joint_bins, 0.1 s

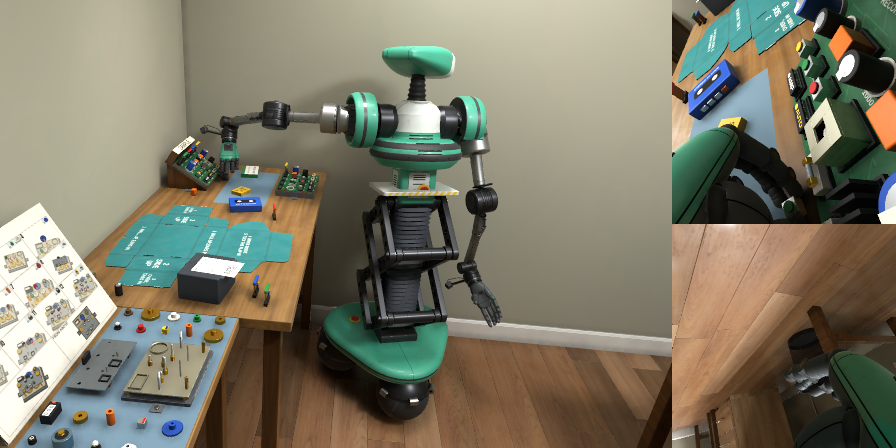R joints -21 8 0 48 0 -79 40, -200 -287 452, -95 32 -1, -20 -63 -75, 96, tips 15 -12 123, 21 106 124, 4 106 125, -13 107 122, -28 104 102. L joints 95 73 -110 50 87 -105 153, 337 671 817, -1 0 -100, 100 -6 -1, 10, tips 15 -31 124, 24 -57 125, 7 -57 125, -10 -40 65, -21 -39 59. Torso joints 211. Base. Camera -1738 703 1546, 89 -22 -41, -21 -98 7

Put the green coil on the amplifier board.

128 128 128 128 128 128 128 255 128 128 128 128 128 128 128 128 128 128 128 128 128 128 128 129 129 128 130 127 127 128 0 128 128 128 128 129 128 128 129 128 128 128 127 128 128 128 128 128 128 128
